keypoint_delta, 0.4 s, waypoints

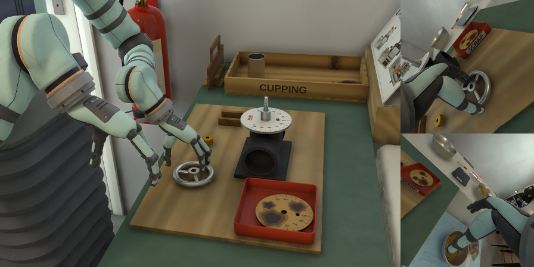R -125 363 526, 0 100 0, 93 0 -38, 81, tips 13 -10 103, 18 89 104, 3 90 105. L -58 557 814, 0 100 0, -97 0 26, 65, tips 13 0 105, 18 -78 106, 3 -78 106. Base. Camera 599, -2 51 86, 100 5 0

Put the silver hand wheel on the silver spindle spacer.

R500500500 L500518501496499503504499496t500500500i500500500m500500500
